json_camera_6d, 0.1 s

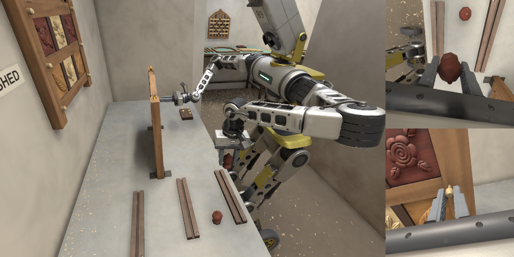R -187 -176 1200, -98 9 -19, -21 -52 83, 14. L 125 119 714, -3 85 53, -100 -1 -5, 37. Base. Camera 695, 3 -85 -53
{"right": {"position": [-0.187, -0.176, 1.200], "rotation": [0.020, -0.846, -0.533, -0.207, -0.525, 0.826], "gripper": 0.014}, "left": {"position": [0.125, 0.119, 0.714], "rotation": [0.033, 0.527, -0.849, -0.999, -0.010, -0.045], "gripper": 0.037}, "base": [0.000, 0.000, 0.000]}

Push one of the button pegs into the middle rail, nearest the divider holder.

{"right": {"position": [-0.192, -0.176, 1.199], "rotation": [0.019, -0.847, -0.532, -0.205, -0.524, 0.827], "gripper": 0.024}, "left": {"position": [0.124, 0.119, 0.714], "rotation": [0.033, 0.527, -0.849, -0.999, -0.009, -0.044], "gripper": 0.027}, "base": [0.000, 0.000, 0.000]}
